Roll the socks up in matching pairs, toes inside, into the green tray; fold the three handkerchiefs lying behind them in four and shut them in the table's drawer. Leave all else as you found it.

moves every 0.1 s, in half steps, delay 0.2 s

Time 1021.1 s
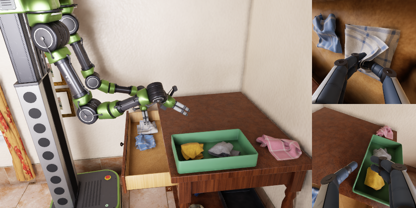C526 R527642516574564521543479412030t500476646i512523647m488523647e412628503 L470721628513588454489547588000t500504645i512498646m488495647e386630621

L495508505
L496504501504500501500
L498502502
hold
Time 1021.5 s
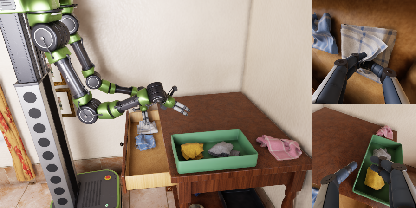C526 R527642516574564521543479412030t500476646i512523647m488523647e412628503 L469723629511590458488544589000t500504645i512498646m488495647e388630621

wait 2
L496500501
L492500501500498500500
L488502502502498500500
L484504502504498501500
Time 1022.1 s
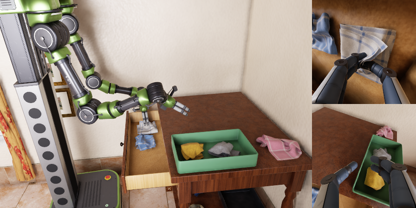C526 R527642516574564521543479412030t500476646i512523647m488523647e412628503 L469723629511590458488543590000t500504645i512498646m488495647e388630621

L484504502506500501500t500470480i500523486
L487504504508500501500t500479487i500515491m500518490
L491502507510500501500t500494496i500503497m500506496
L493500509514500502500t500510500i500489500m500492499
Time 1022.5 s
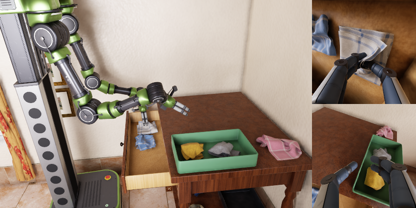C526 R527642516574564521543479412030t500476646i512523647m488523647e412628503 L467724630512591460487541590000t500504645i512498646m488495647e386630620

L495498509516498502500t500506501i500493501m500496499
L497498510518498503500t500515502i500486501m500488500
L499496510518498503500t500509501i500491501
L499492510520500503500m500494500
